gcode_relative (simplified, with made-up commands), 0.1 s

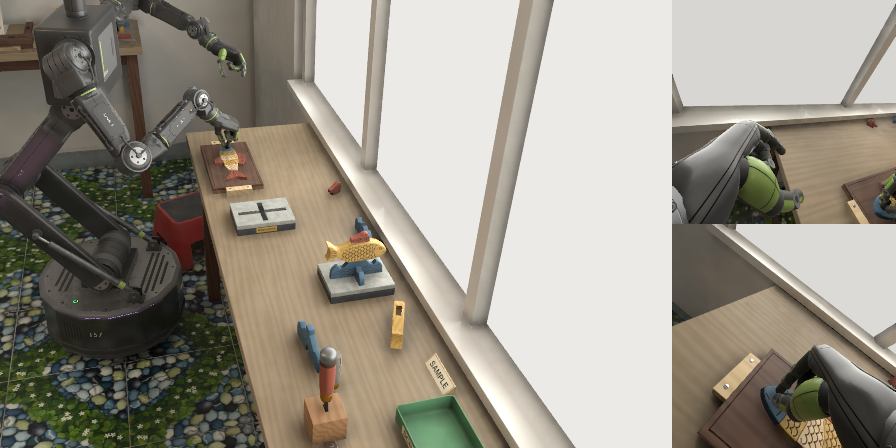R 452 24 48, -5 13 -99, 90 43 1, 0, tips 15 40 124, 16 53 125, 6 43 69, -10 41 61, -21 40 55. L 453 308 189, 19 -71 -68, -97 -25 0, 34, tips 15 -13 125, 15 -81 125, 6 -43 74, -10 -40 66, -21 -39 59. Base. Camera 740 -2136 1105, 4 84 -54, 100 -2 4

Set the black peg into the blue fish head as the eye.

T1 G91 G1 X0.3 Y0.3 Z1.0 A0.0 B0.0 C0.0 S12.4
T1 M100 (thumb) 0.0 -4.0 0.1
T1 M100 (index) -0.6 4.9 0.1
T1 M100 (ring) -0.1 0.5 0.9
T2 G91 G1 X0.0 Y0.0 Z0.0 A0.0 B0.0 C0.0 S33.7
